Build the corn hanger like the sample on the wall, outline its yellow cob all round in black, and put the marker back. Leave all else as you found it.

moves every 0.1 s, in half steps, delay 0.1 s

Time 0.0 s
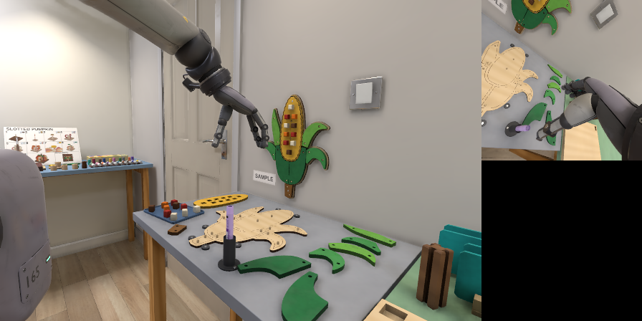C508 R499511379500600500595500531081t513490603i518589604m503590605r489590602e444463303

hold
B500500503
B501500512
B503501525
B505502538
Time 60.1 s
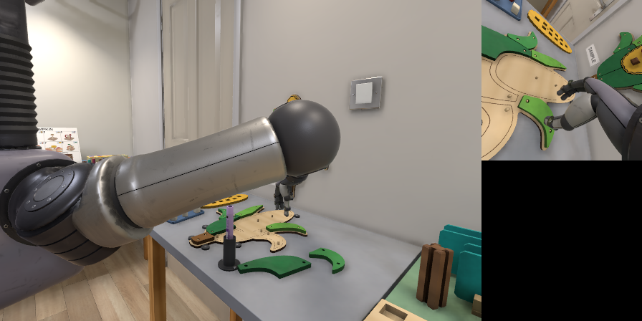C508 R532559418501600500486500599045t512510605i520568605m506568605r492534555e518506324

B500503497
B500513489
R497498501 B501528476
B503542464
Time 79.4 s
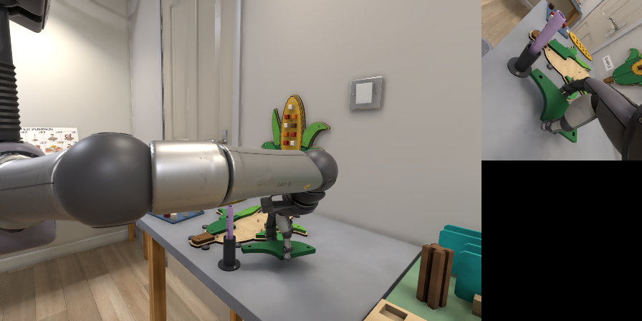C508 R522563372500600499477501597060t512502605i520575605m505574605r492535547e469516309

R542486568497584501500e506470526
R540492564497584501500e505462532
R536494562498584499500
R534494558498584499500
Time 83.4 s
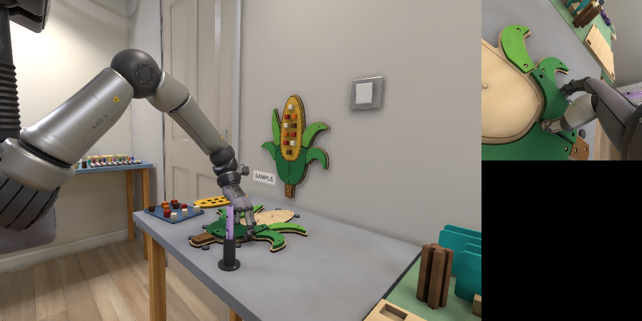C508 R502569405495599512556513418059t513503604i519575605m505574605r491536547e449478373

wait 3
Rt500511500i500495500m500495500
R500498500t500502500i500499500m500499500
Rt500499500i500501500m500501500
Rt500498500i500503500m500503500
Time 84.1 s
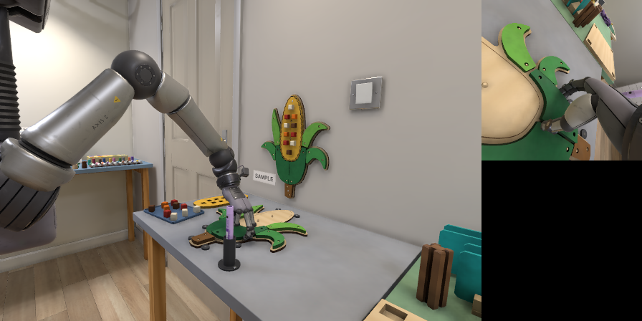C508 R502569405495599511556512418061t513501604i520575605m505574605r491536547e449479373

R497498501t500497500i500504500m500504500
R497498501t500495500i500506500m500509500r500499501
Rt500497500i500505500r500499504
hold
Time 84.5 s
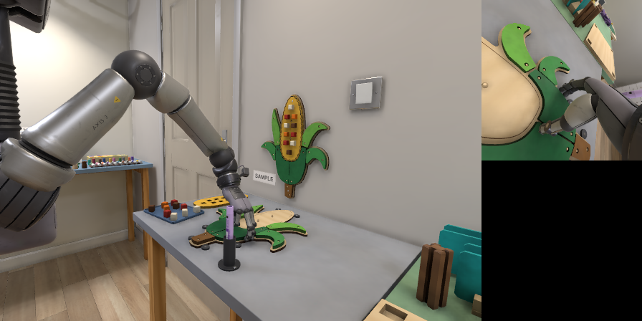C508 R502569405495599512556513418072t513496604i520581605m505580605r491536547e449479373

R498488499r501499505
R498474499r501499504
R498460499r500499504e495488484
R497456501r500499503e495486481
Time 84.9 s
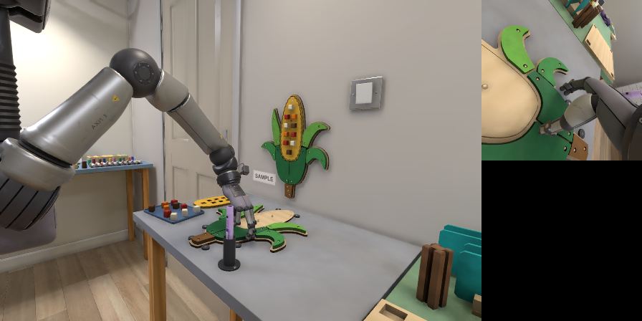C508 R502567404495599512556513418075t513496604i520583605m505583605r492534553e449478373

R499464502
R499478502
hold
hold
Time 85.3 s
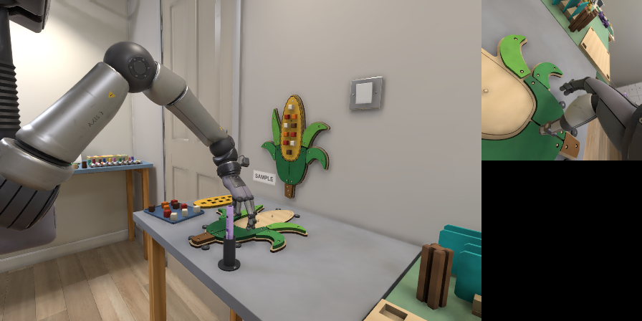C508 R502562405495599512556513418075t513496604i520583605m505583605r492534555e448476370

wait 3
R498498499
hold
hold
Rm500499500
Rt500498500i498502500m499490500
Rt500496500i495504500m499466487
Rt500495499i494505499m500459470
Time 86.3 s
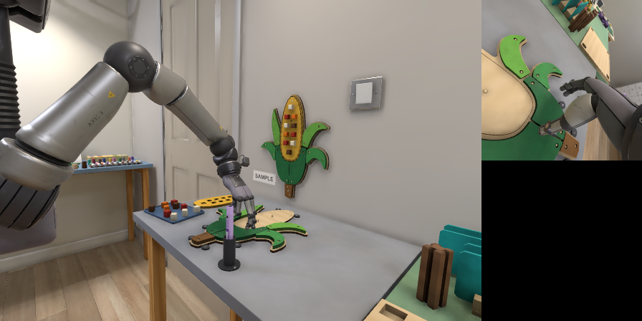C508 R502562404495599512556513418073t512495604i519585605m505576605r492534555e448476370

Rt500496499i495503499m501469461
hold
hold
Rm500499496
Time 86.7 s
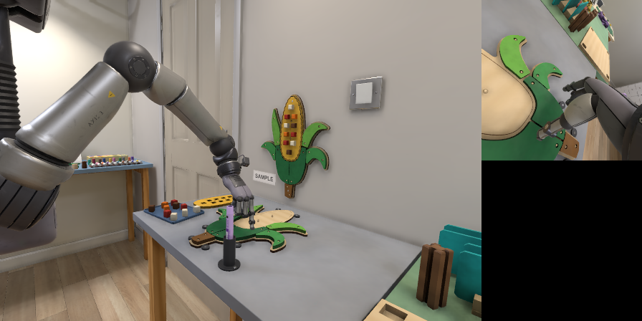C508 R502562404495599512556513418061t512490603i513589604m505537565r492534555e448476370

hold
R492496507500498500500t500508501i500492501
R478492519498494499500t500511501i500489501
R459488541498486499500t500507501i500493501
R439486564497476498500t500505500i500494500
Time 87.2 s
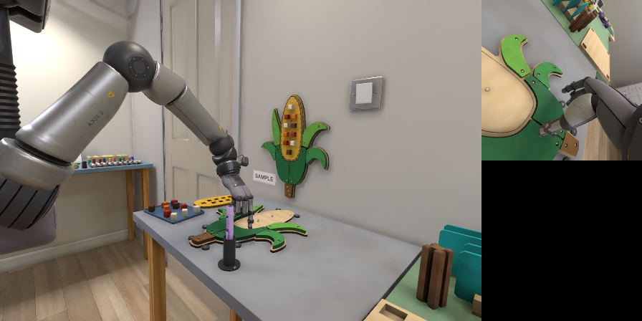C508 R501561405495599512557512419050t513497605i513581605m505537563r492534555e447476370

R422486582497466498500t500504500e461492528
R411488592497456498500i500496500m500500499e457494531
R407490599495448497500t500502500i500499500e456496533
R407492604496442495500t500505500i500495500e454500536
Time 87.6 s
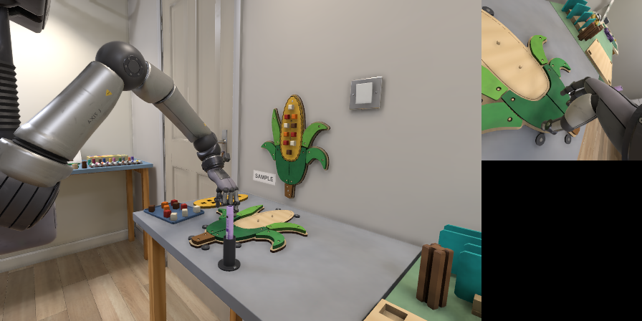C508 R489559418494599508570510430041t513502605i513575605m505537563r492534555e440474375

R420494613496438495500t500501500i500501500e463510541
R440496622496436495500e478522547
R468502629496436495500
R493506634498438495500
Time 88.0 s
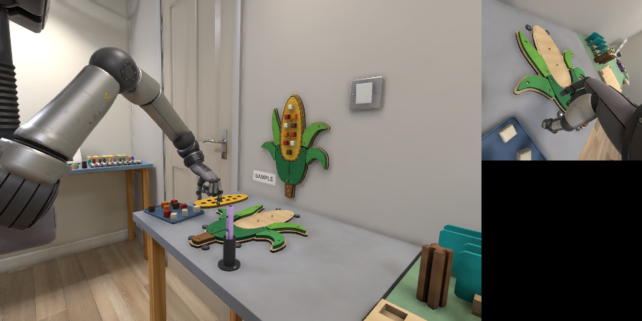C508 R476558437495600503591506459039t513505605i513574605m505537562r492534555e434476382

R513508636498440495500
R521508638499442493500
R523512630501448494500e535588556
R522518620500458496500e533600555
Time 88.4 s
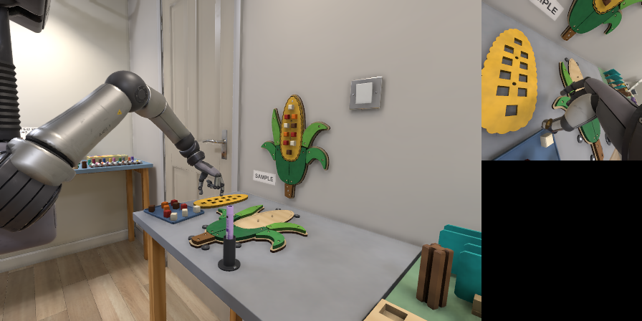C508 R476559460497600500600503494040t513504605i513575605m505537562r492534555e436486393

R520524594502470497500e525594546
R516532562502480497500
R507530532
R502520513
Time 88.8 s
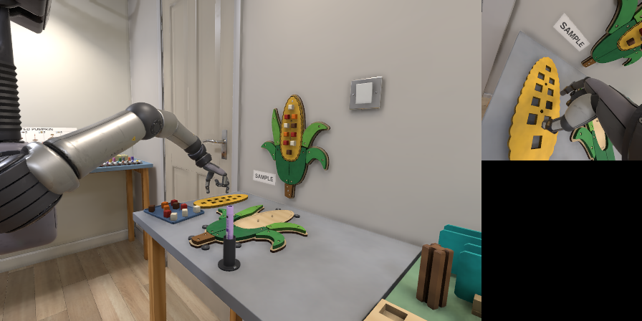C508 R480563477499600499599501515040t513504605i513575605m505537562r492534555e440501401

hold
R500502500500500500500
hold
hold
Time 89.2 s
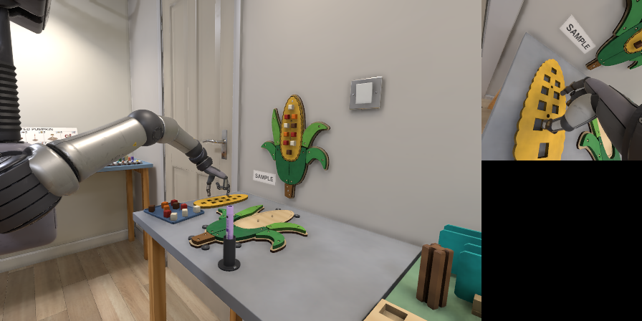C508 R480566479500600500599500517040t513504605i513575605m505537562r492534555e440504403

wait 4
R499496497
hold
hold
hold
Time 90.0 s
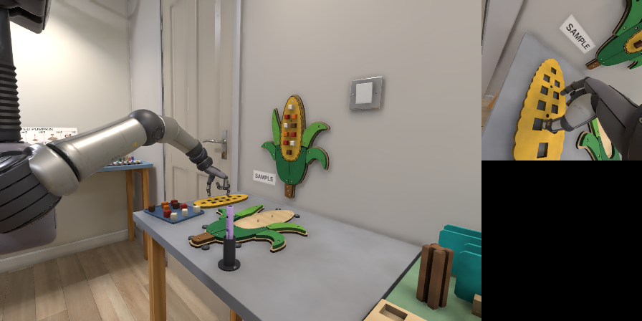C508 R480566479500600500599500517040t513504605i513575605m505537562r492534555e440504403

R501512498
R503524499
R501532498e512516502
R500530500e512516500
R498520499e512512500
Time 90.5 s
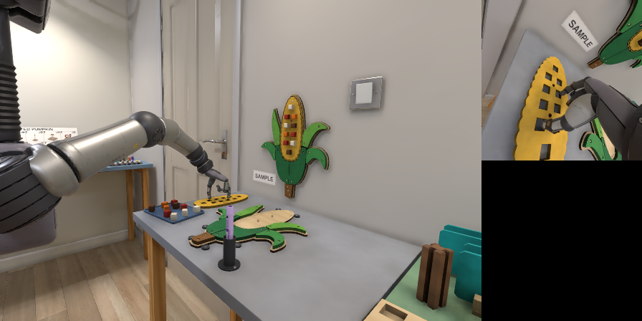C508 R481569479500600499599500517040t513504605i513575605m505537562r492534555e441505403

hold
hold
hold
Rt500503500i500496500
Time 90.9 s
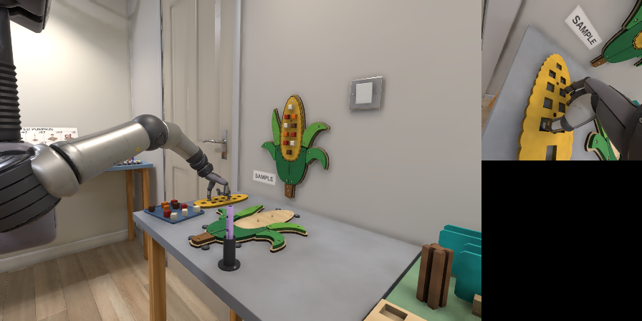C508 R481572479500600500599500516040t513504605i513575605m505537562r492534555e442507403

Rt500504500i500495500
Ri500495500
Rt500503500i500495500
Rt500503500i499500500
Rt500501500i500498500
Rt500507500i500492500m500500499r500500499
Rt501513499i502485499m500500497r500500497
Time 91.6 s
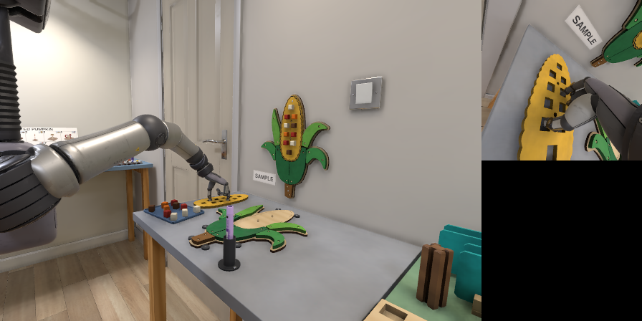C508 R481572479500600500599500517034t513507605i512571605m505537562r492534555e442507403

Rt501515499i502484498
Rt501517498i502483497m500500497r500500498
Rt501517498m500500497r500500498
Rr500500498
Rm500500497r500500498
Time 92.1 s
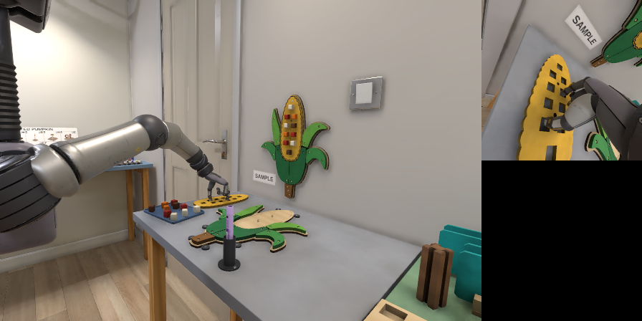C508 R481572479500600500599500517031t513509605i514568605m505537557r492534551e442507403

hold
Rm500500498r500500498
R498490499m500500498
R498476499
R505456491i500484498m500501498r500501499
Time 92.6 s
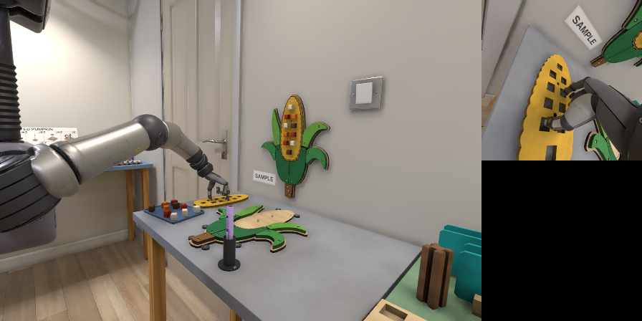C508 R481571479500600500599500517031t513509605i514568605m505537554r492534549e442507403

R516438477
R534436452500498500500
R555448428r500501499
R571466407500496500500e549436422
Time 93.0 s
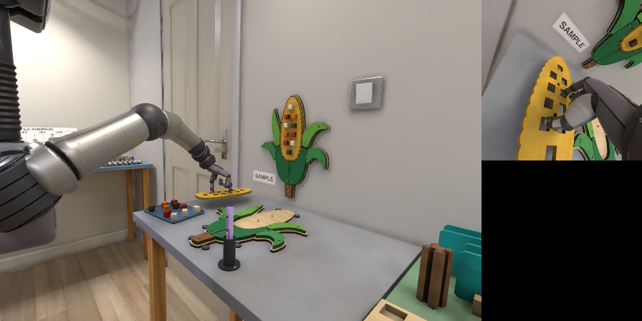C508 R484562474500600500599500517032t513509605i512568605m505538552r492535548e443500399

R579480397500496500500e553444415
R581490394500494500500
R582494392500494500500
R582500392500494500500
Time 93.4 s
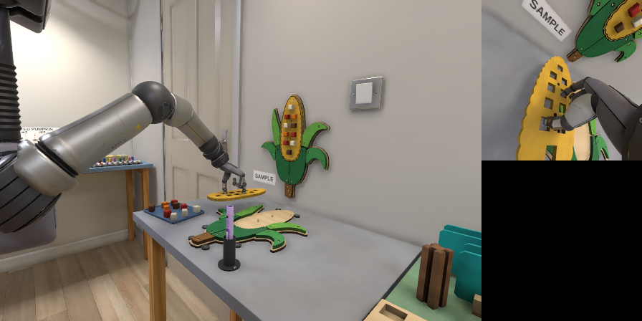C508 R498559457500600500598500520032t513509605i512568605m505538552r492535547e452490386

R582504392e544482417
R578510399500496500500e542492422
R571516407e538500432
R556522426498496499500
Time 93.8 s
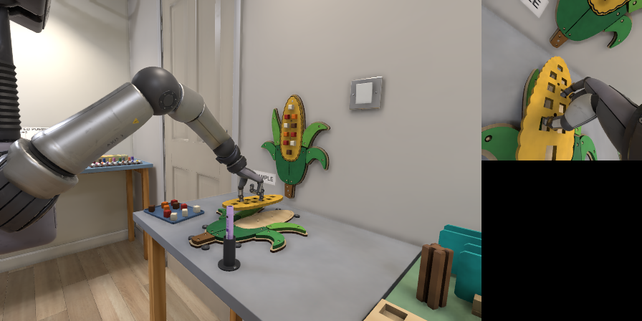C508 R512560439500600500597500523032t513509605i512568605m505538552r492535547e459486371

R535528451
R517526473
R506518490
hold
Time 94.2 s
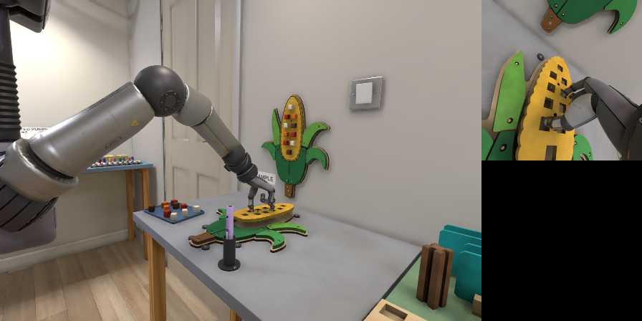C508 R518565430500600499597500524032t513509605i512568605m505538552r492535547e463487365

hold
hold
hold
hold
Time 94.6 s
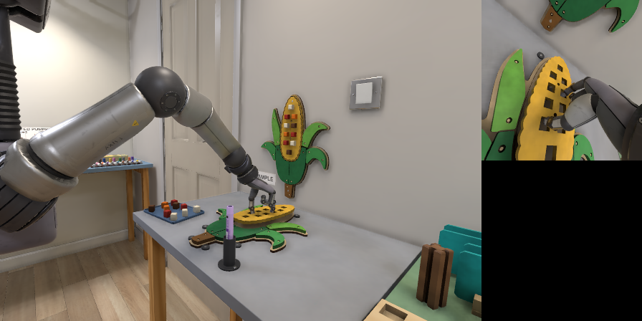C508 R518566430500600499597500524032t513509605i512568605m505538552r492535547e463488365

hold
Rt500516498i503483498r500501499
hold
R496496502
hold
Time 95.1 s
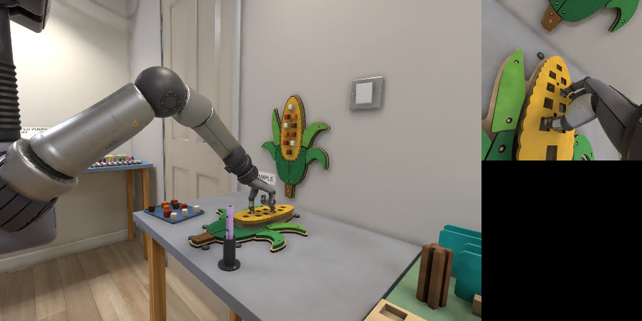C508 R518566430500600499597500524032t513509605i513568606m505538552r492536547e463488365

hold
hold
hold
R498500499503500499500
R498504499506500501500
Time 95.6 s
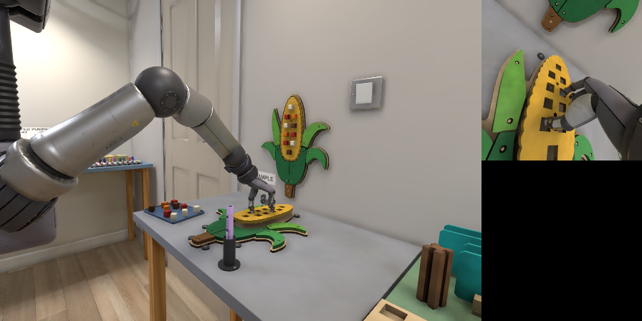C508 R518566430500600499597500524031t512509605i514568606m505538552r492536547e463488365

R498508499511500501500
R498510499511500501500
R497510501
R497510501
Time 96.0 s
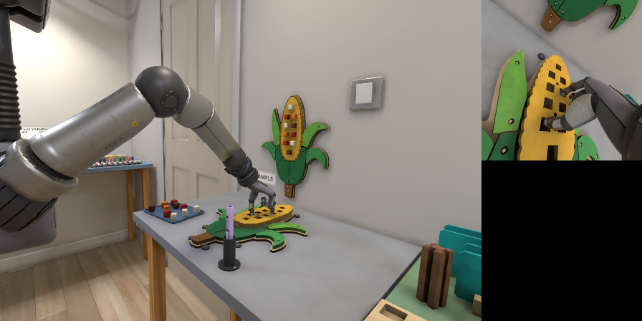C508 R518567430499600505597500524031t512509605i514568606m505538552r492536547e463488364

R497510501
R497510501
R497508501t502516498i500483497
R497506501
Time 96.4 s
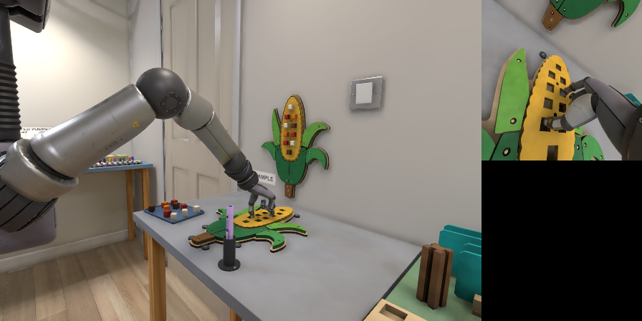C508 R518570430499600505597500524031t512509605i514568606m505538552r492536547e464488365

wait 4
Rt502514498i501486498
R498496499t501506500i501494500
Rt500499500i500501500
Rt500498500i500502500
Rt500497500i500503500
Rt500496500i500503500
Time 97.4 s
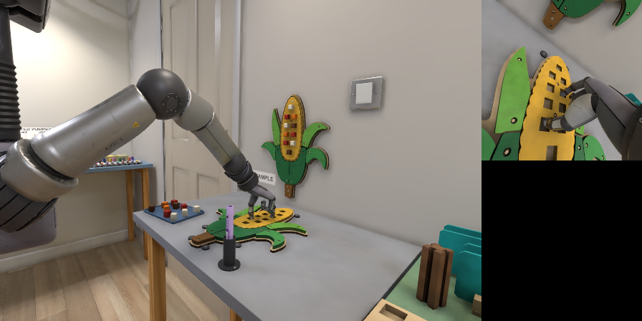C508 R518570430499600505597500524036t513506605i513571606m505538552r492536547e464488365

R497498501t500496500i500504500m500499504r500499503
Rt500498500m500498506r500498505
R497488501t500510500i500492500m500499509r500498508
R497470501t500512500i500489500
R488448500t500511500i500490500
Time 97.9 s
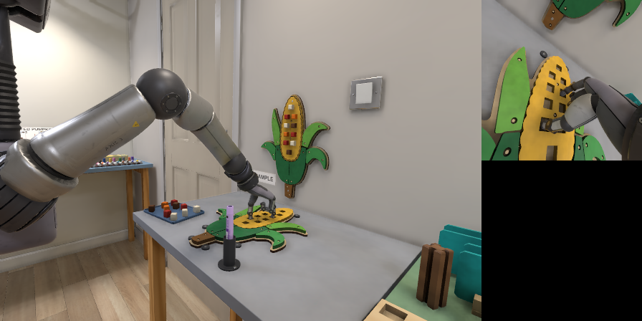C508 R518570430499600505597500524036t513505605i513572606m505536559r492534552e463488365

R470432499500502500500t500503500i500497500e483470474
R441432499498506499500t501508499i501492499m500500498r500500499
R411446498498508499500t500501500i500495500m500500501r500500501
R389464497497510501500t500503500i500494500m500500501r500500501
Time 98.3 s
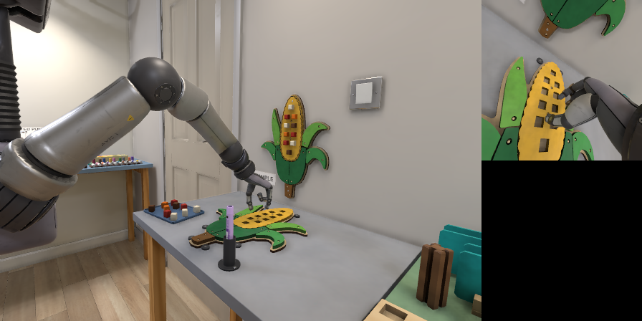C508 R514560430499600505597500523022t513515605i513562606m505536562r492534555e461484362

R376480496497512501500t500503500e438448504
R371490496496514500500t500504500e435454509
R371496496496514500500t500501500i500497500e435460514
R373500497496514500500t500507499i501492498m500500499r500500499e435466518
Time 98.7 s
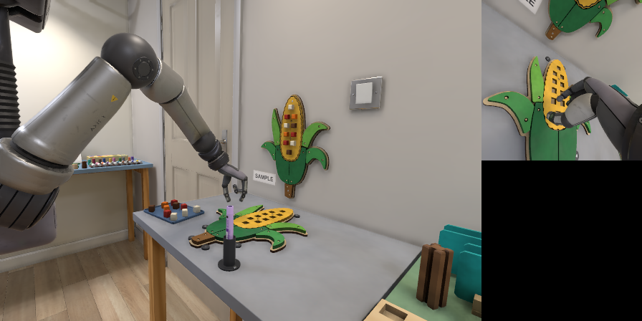C508 R495556430500600504599500516015t513520604i513557606m505536562r492534556e450474362

R374504495496516500500t500502500i499500500m500501500r500499500e434472520
R374508495496514500500r500499500e434476523
R374510495497514501500m500500501r500500501e436482524
R380514497497512501500i500501500r500501500e442486525
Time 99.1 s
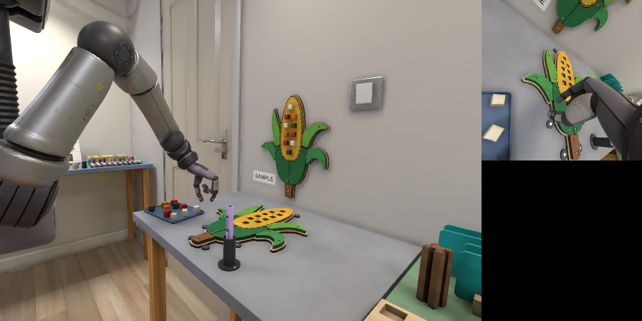C508 R473556429501600502600499507011t513523604i513555605m505537562r492533556e438469366

R392516496497510501500
R414522497
R444528498499504502500
R470528499
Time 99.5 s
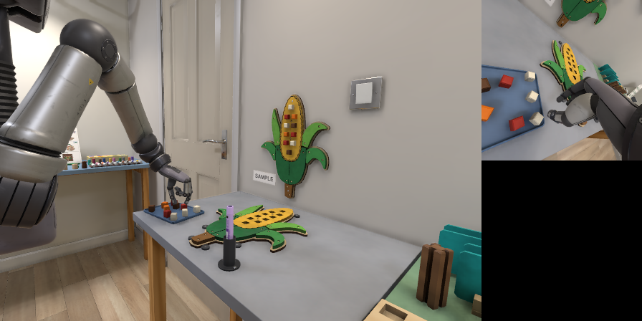C508 R454559429501600501600499501012t513522604i513556605m505537563r492534556e429467370

R488518500
hold
hold
hold
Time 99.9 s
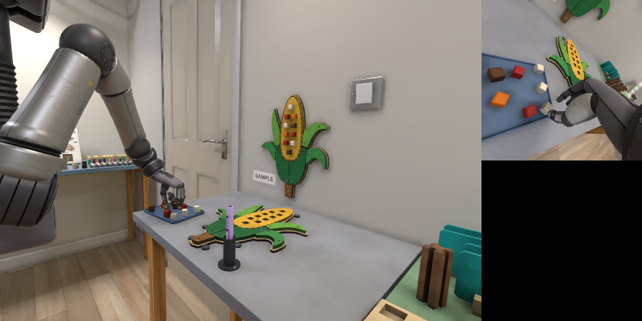C508 R450563429500600500600500500012t513522604i513556605m505537563r492534556e427468373

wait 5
R500500500
hold
hold
R500512500
R499522502500498500500
R499530502e508512518
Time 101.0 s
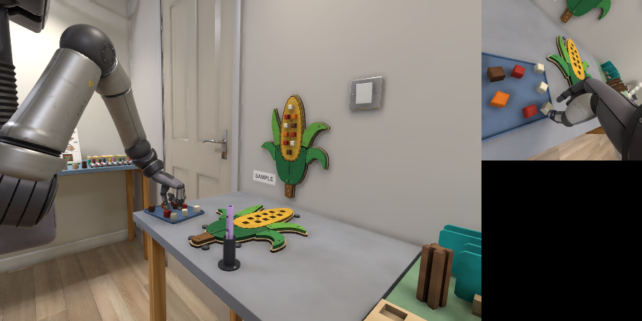C508 R451564429500600500600500501012t513522604i513556605m505537563r492534556e427468373

R497528501500498500500e514512515
hold
R498508499
hold
